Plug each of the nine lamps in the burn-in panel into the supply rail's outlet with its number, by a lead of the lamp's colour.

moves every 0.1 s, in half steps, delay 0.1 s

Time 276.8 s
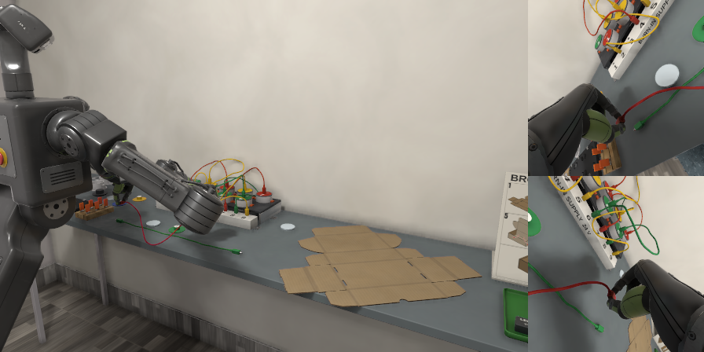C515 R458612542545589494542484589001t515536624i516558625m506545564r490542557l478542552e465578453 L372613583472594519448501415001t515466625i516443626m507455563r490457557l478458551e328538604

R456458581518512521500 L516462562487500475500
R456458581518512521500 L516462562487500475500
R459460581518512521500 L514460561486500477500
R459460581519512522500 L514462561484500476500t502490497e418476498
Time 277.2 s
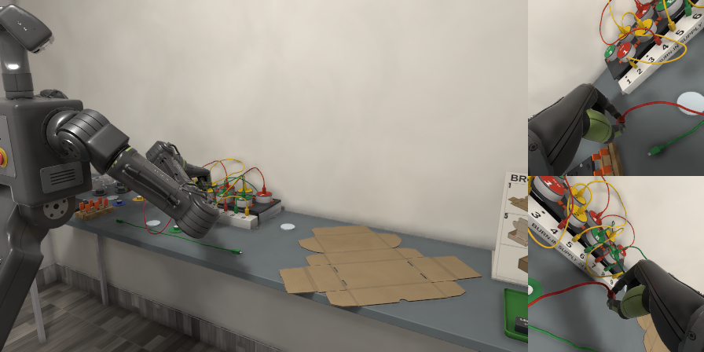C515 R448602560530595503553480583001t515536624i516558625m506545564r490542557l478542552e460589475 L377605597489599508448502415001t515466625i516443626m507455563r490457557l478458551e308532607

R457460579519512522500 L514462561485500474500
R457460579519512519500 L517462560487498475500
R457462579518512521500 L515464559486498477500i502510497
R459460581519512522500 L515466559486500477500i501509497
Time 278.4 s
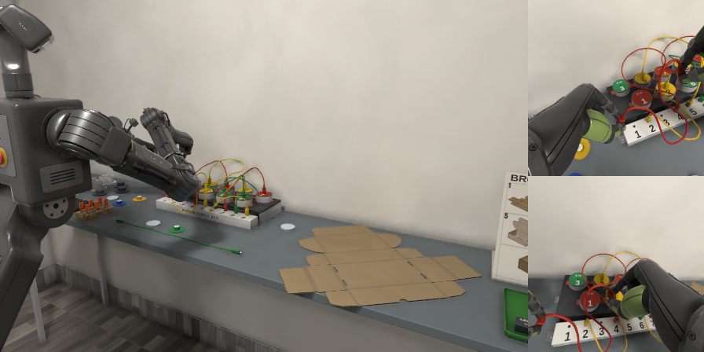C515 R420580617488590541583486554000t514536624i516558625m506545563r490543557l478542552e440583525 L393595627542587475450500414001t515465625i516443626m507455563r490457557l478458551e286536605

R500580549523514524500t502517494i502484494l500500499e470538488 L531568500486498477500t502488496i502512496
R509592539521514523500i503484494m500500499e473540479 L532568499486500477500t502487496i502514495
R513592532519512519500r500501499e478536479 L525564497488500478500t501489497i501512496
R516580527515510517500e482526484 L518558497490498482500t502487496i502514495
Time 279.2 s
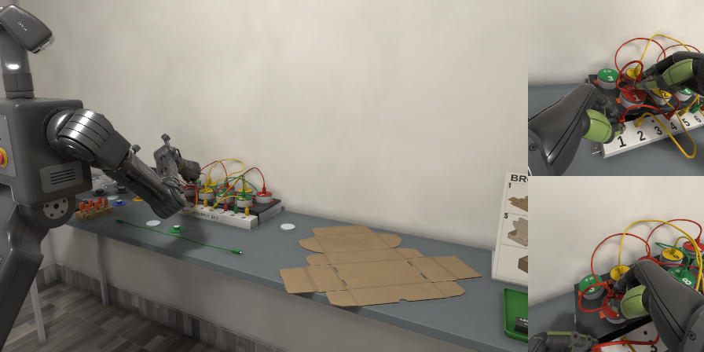C515 R422607634474573563592499539000t514537624i517558625m507545562r490543556l478542551e430595520 L402618628563568463450499413001t515465625i516443626m507455563r490457556l478458551e293556605

Rt501507498i500493498 L499502497t502491497
Rm500500501l501500501
Rr500499500
hold
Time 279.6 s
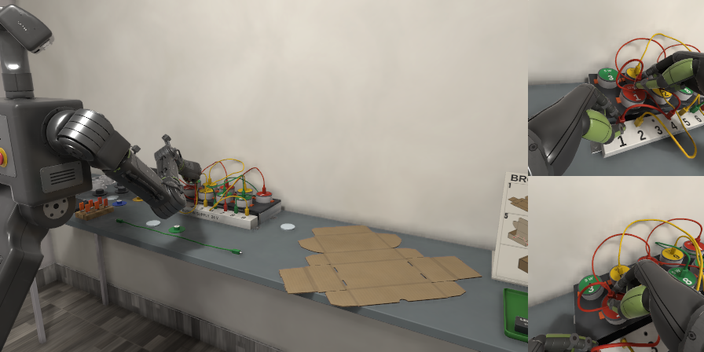C515 R422608634474573563592499539001t514536624i516559626m507545563r490543556l478542551e430595520 L402618628564568463450499413001t515465624i516443626m507455563r490457556l478458551e293557605

R502502497 L503500495
R503502495 L504498493
L504500493
hold
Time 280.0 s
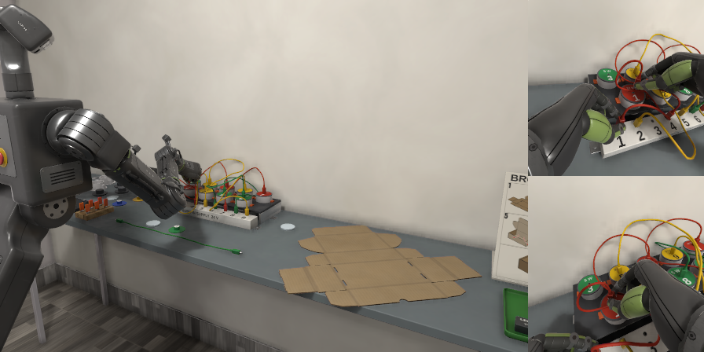C515 R423608633475573563592498539001t514536624i516559626m507545563r490543556l478542551e430595520 L403617627563568463450499413001t516465624i516443626m507455564r490457556l478458551e293557605

hold
R500506496505500503500 L500508496501500494500
R500512496508500505500 L499514494502500489500
R500514496 L498516496501500491500
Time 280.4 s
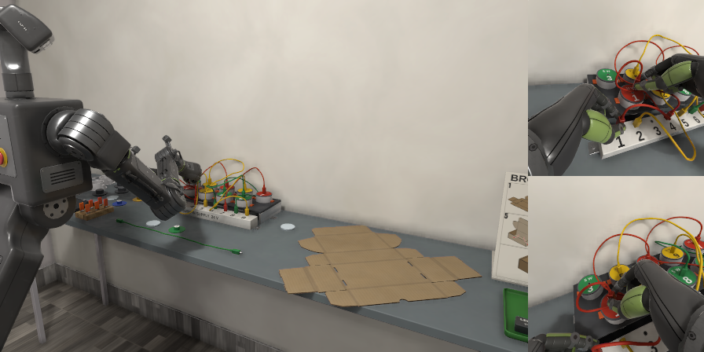C515 R422609633473572564592499539001t514536624i516559626m507545563r490543556l478542551e430596519 L403619627565566463450501413001t516465624i516443626m507455564r490457556l478458551e292559604

R502514497 L499510497
R501514498 L500512496
R501512498 L502512497
hold
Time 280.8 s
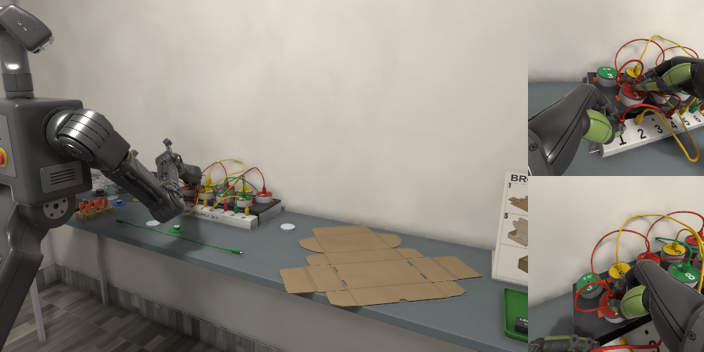C515 R422611633473570566592499539000t514536624i516559626m507545563r490543556l478542551e430597518 L403621627567564463450503413001t516465624i516443626m507455564r490457556l478458551e292562603

Rt502510497i502490497 Lt500489497i502511496
Rt502512496i502488496 Lt500488496i502513495
Rt501513496i502487495 Lt500486496i502514495m500500499
Rt501515495i502485494r500501500 Lt501484494i503516494
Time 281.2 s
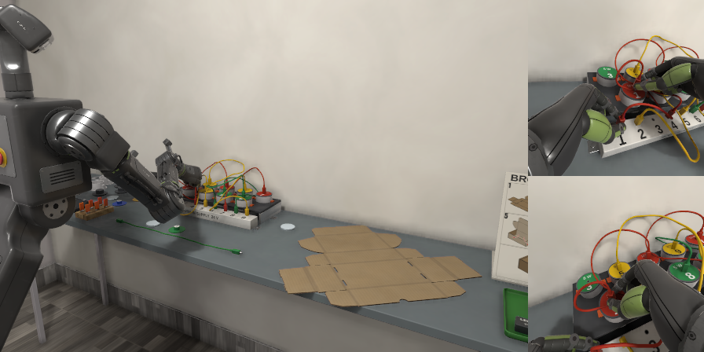C515 R422611633473570566592499539000t515537624i516558626m507545563r490543556l478542551e430597518 L403621627568564463450503413001t516465624i516444626m507455564r490457556l478458551e292562603

Rm500500499 Lt501483494
R499506497t502520493i503481493 L500506496t501479492i504520491
R500508496504498498500t504529487i506473487m500499500 L498508496505502496500t502471487i505530485
R500512496507494493500t504531485i506471485m500500501 L496512495513504491500t503469486i506531484
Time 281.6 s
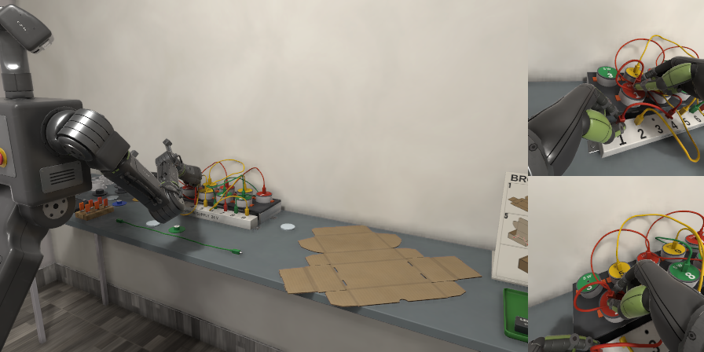C515 R422611633473570566592499539000t515537624i516558625m507545562r490543556l478542551e430597518 L403621627568564464450504413000t516464624i516444626m507455563r490457556l478458551e292562603

R501520498506492490500i506470484 L494520494513508491500
R501528498505490489500m500501500 L496528495513510494500i506531484
R501536498505488489500 L499538494512512496500
R501542498502488489500 L498544492511512497500
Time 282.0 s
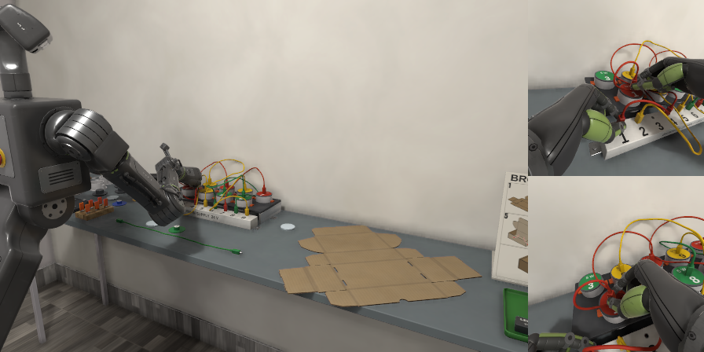C515 R422612633474568568589489545000t516538624i516558625m507545563r490543556l478542551e431598515 L402622627571562466446516418000t518463624i516443626m507455563r490457556l478458551e291566602

R503540499 L497540493i507533483
R503536499
R503522499492508509500 L499524497491492511500
R504510500488518519500 L503510499482484514500
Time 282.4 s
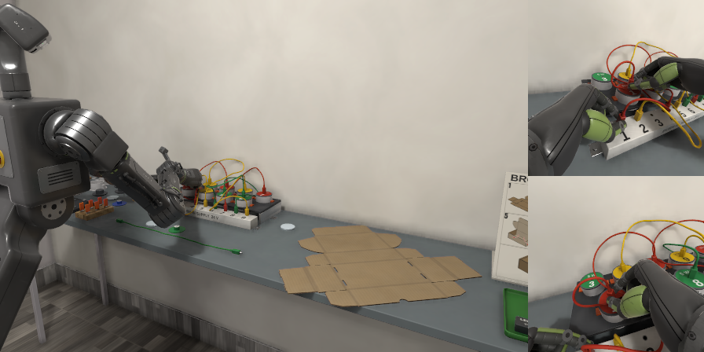C515 R422613633473567569586485548000t518539623i517559625m507545563r490543556l478542551e432599514 L402623627571561466444521420000t519462624i516443626m507455563r490457556l478458551e293566602

R502506501490514515500 L504504498484488511500
hold
R501508498497502501500 L500504496
hold
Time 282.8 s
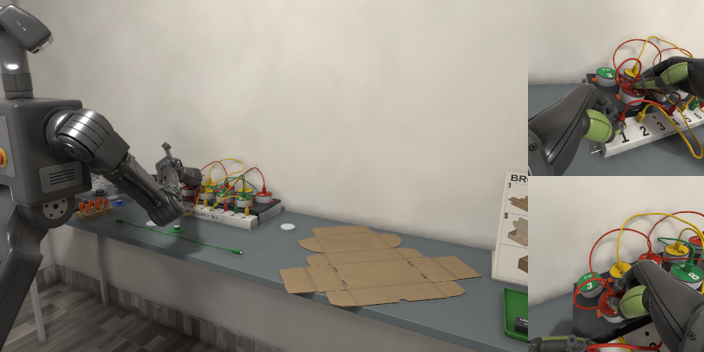C515 R422612633473568568591494542000t517539624i516559625m507545563r490543556l478542551e430599516 L402623627570562465449510415000t518463624i516443626m507455563r490457556l478458551e291567601

hold
R501502498500500500500r500500499 L500502496500500500500t501476489i505527487
R502498501t501522490i504476489m500499501r500499501l500500501e508490505 L499500497t501490497i502511497
R502496504t500506497i501491496m500499503r500498505l500500503 Lt500501500i500499500
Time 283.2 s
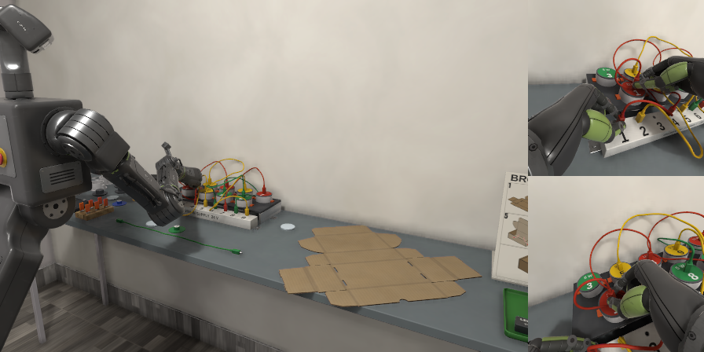C515 R422612633473568568591495542000t516539624i516559625m507545563r490543556l478542551e430599516 L402623627570562465449510415000t517463624i516442626m507455563r490457556l478458551e291567601

R502494504501500503500t499494501i499503500m500497508r500498508l500499505 Lt500503500i499497500
R502488501500500504500t499492500i499506500m500499509r500499505l500498504 Lt500504499i499496499
R500478500499500506500t499492501i499506501l500499503 Lt499507500i499493499m500500502r500500503l500500502
R501478498499500506500r500500502l500500502 Lt498506500i499495499m500501507r500502506l500501503
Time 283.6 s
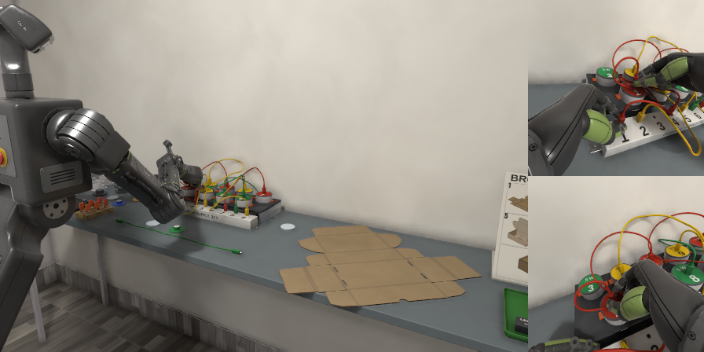C515 R423610634472568567591497541005t515532624i515562625m507543571r490541563l478540556e430597517 L402623627570563465449510415004t517466624i515439626m507455563r490457556l478458551e290567601

R501484498t500499500i500501500m499500502l500500502 Lt498503501i500497500m500501505r500501504l501503504
R502492497499500502500m499500502 Li500501500m500501507r500503504l501502505
Rr500499501 Lm500500505r500501504l500500503
Rr500499501l501500501 Lm500500505r500502503l500500503
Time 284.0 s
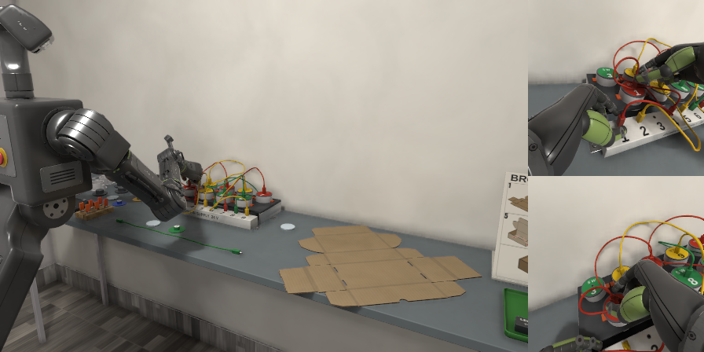C515 R423607634470568566591500541009t515529624i515564625m506543574r490541565l478540558e431596518 L402623627570562465449510415010t516471625i515435626m507456570r490459562l479461556e290567601

Lr500500502
Lm499500502r500500502
Rl500499501 Ll501500501
R501502498t500504500i500496500 Ll501500501
R499502502
R500502504t500504500i500495500
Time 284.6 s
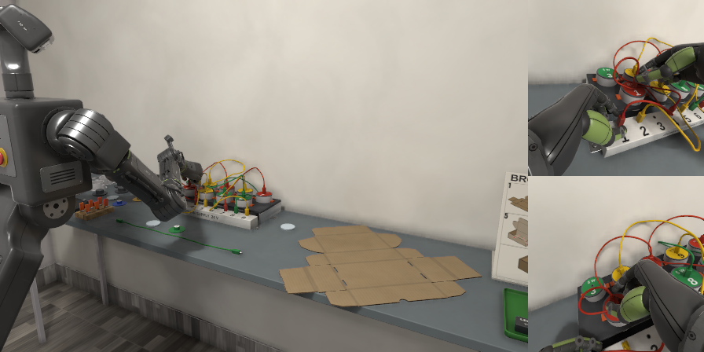C515 R423607634470568566591500541008t515530624i515564625m506543574r490540566l478539560e431596518 L402623627570562465449510415009t515471625i515436626m506456574r490460566l479461559e290567601

R501502503t500504500i500495500
Ri500495500
Rt500503500i501495500
Rt500504500i501495500
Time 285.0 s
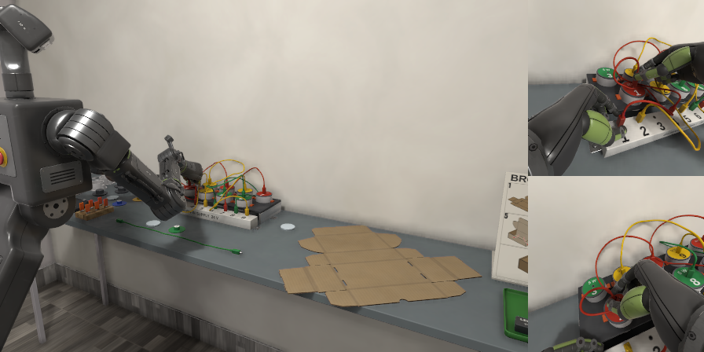C515 R423607635470568566591500541000t515535624i516558626m506543574r490540566l478539560e431596519 L402623627570562465449510415009t515471625i515436626m506456574r490460566l479461559e290567601

R501502494t500504500
R502504489501498498500t500503499i500495498
R503510488503494495500t501509497i502490496m500500497r500500498l501500498
R504518490503492492500t501512496i502487495r500500497
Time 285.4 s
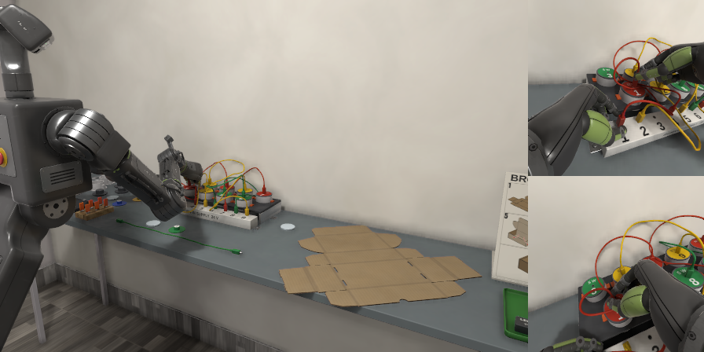C515 R423607635470568567591499542000t515536625i516555626m506543574r490540566l478539560e431596518 L402623627570562465449510415009t515471625i515436626m506456574r490460566l479461559e290567601

R503524495503490492500t500514496i502486496m501500497l501501497
R503530495504490490500t500515495i502485495m501500497r500500497
R503530495t500517494i503484493m500500497r500500497l501500497
R503530495497498498500t499519493i503482492m500500497l500500498 L503502499
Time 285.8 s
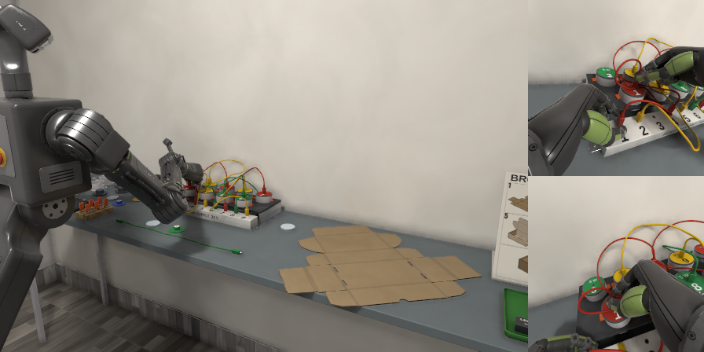C515 R423608634469567568587491548000t518537625i516553626m506543571r490540563l479540557e433597515 L402622627570562465449510415009t515471625i515436626m506456574r490460566l479461559e290567601

R502528497m500500497r500500497l500500498
Rt497519493m500500497l500500498
Rt496520492i498481491m500500497r500501497l500501498
R503526495497500498500t496522491i498479490m500500497l500501498
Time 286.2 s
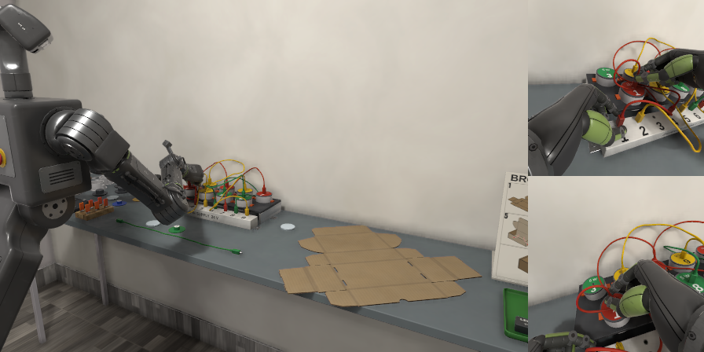C515 R423609634469567567587491549000t521537624i522553626m506543567r490540559l479540554e433597515 L402622627570562465449510415009t515471625i515436626m506456574r490460566l479461559e291567601

R506528494498498496500t497522491i499478490l500501498
R506536494499496494500m500501498r499501499
R505544492497494493500l500501499
R504552490496492491500i504476489r500501499l500501499
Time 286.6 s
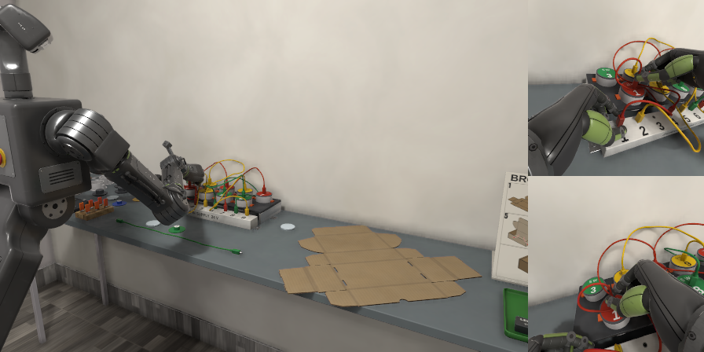C515 R424609634469566568585487551000t520539624i517555626m506544564r490541557l478541552e434597514 L402622627570563465449510415009t515471625i515436626m506456574r490460566l479461559e291567601

R504558490496492491500
R501558491494494494500
R501558491492498497500m500501500r499501499
hold
